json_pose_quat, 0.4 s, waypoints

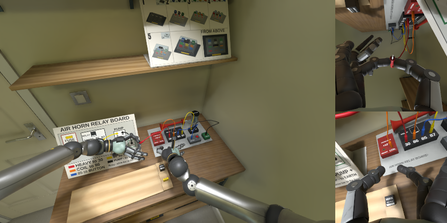R 591 -88 134, 82 9 -57, -4 -98 -20, 23, tips 0 -21 145, 23 101 130, 0 20 146, -23 102 129. L 612 49 182, 22 -90 -38, 97 16 17, 4, tips 0 14 129, 23 -77 145, 0 -8 131, -23 -78 145. Base. Camera 138 -15 791, 75 -14 -64, -18 -98 0
{"right": {"position": [0.591, -0.088, 0.134], "rotation": [0.080, -0.885, 0.062, -0.455], "gripper": 0.023, "thumb": [0.000, -0.021, 0.145], "index": [0.023, 0.101, 0.130], "middle": [0.000, 0.020, 0.146], "ring": [-0.023, 0.102, 0.129]}, "left": {"position": [0.612, 0.049, 0.182], "rotation": [0.468, 0.572, 0.602, -0.304], "gripper": 0.004, "thumb": [0.000, 0.014, 0.129], "index": [0.023, -0.077, 0.145], "middle": [0.000, -0.008, 0.131], "ring": [-0.023, -0.078, 0.145]}, "base": [0.000, 0.000, 0.000]}

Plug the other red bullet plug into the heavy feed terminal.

{"right": {"position": [0.559, -0.020, 0.174], "rotation": [0.213, -0.854, 0.021, -0.474], "thumb": [0.000, -0.021, 0.144], "index": [0.023, 0.104, 0.128], "middle": [0.000, 0.019, 0.146]}, "left": {"position": [0.604, 0.055, 0.151], "rotation": [0.515, 0.566, 0.567, -0.304], "gripper": 0.000, "thumb": [0.000, 0.009, 0.126], "index": [0.023, -0.078, 0.144], "middle": [0.000, 0.001, 0.125], "ring": [-0.023, -0.077, 0.145]}}
